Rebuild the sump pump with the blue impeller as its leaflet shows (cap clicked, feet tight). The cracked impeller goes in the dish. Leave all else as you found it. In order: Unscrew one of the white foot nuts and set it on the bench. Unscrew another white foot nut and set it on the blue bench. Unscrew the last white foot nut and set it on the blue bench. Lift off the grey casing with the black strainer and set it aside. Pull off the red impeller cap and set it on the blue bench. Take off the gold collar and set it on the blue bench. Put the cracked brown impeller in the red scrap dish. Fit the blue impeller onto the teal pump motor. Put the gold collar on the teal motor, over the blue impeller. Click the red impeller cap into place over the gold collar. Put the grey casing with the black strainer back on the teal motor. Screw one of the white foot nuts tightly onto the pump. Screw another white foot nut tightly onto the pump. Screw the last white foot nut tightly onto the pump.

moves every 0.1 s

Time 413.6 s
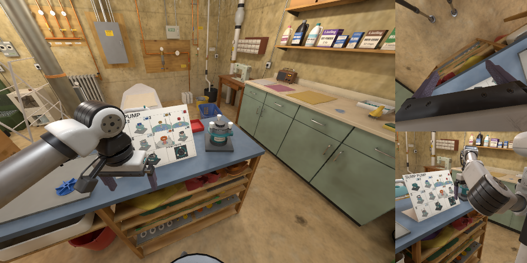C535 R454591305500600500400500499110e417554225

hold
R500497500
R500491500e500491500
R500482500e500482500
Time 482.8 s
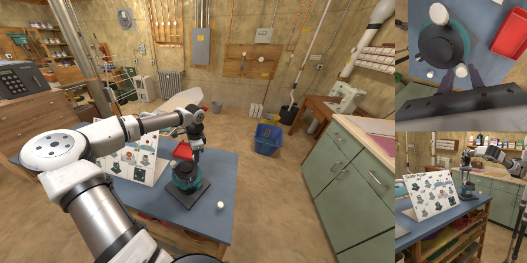C535 R497617359500600500485500599034e434548295

R499500500501558500500
R500500500501560500500
R500500500500559500500e495520504
R500500501500559500500
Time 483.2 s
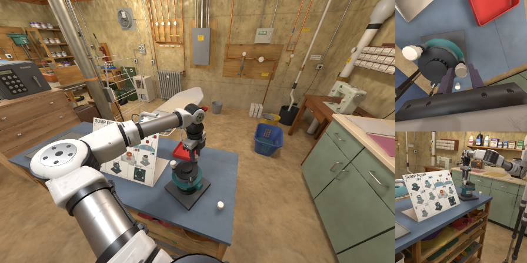C535 R497617359500600500565500576034e431555297

R499501500501560500500
R500500500501560500500
R500500499500559500500
R500500500500559500500
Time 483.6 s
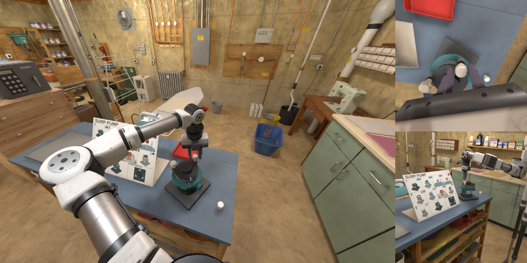C535 R497617359500600500600500498034e430562298

R499500500501560500500
R500500500501560500500
R500500500501559500500
R500500500500559500500
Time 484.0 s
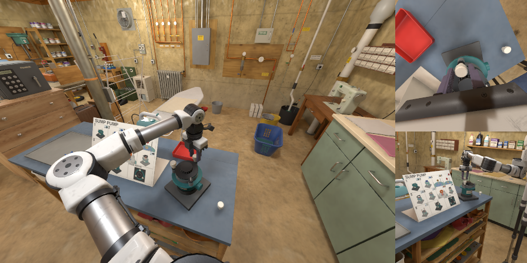C535 R497617359500600500563500422034e430567299

R500501500500559500500
R500500500500560500500
R500500500501560500500
R499500500501559500500
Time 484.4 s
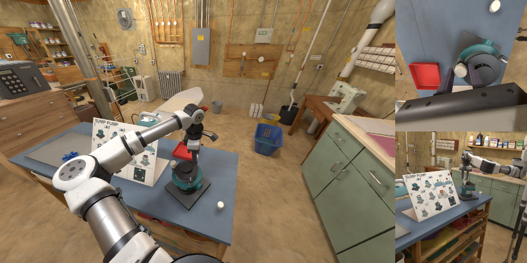C535 R497617359500600500481500402034e430571300

R500500500500559500500e500499500
R500500500500560500500e501494500
R500500500501560500500
R500500500501559500500
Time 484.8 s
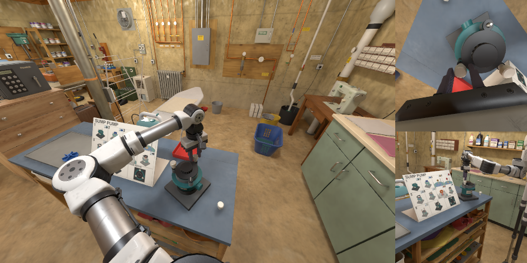C535 R497617359500600500412500452034e430571300

R500500500500559500500
R500500500500560501484e501493500
R500500500501560501500e500489498
R500500500501555500500
